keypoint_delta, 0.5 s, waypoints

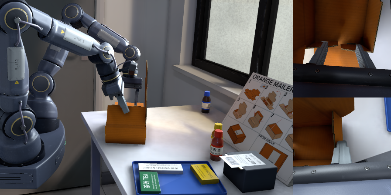R -55 381 1155, 40 91 15, 4 14 -99, 0. L -60 444 1406, -3 97 -26, -100 -3 -1, 59. Base. Camera 1328, 1 28 96, 100 -5 0

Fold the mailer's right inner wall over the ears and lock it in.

R513519559518498532518492398 L497510499495500501504501501 B500500500
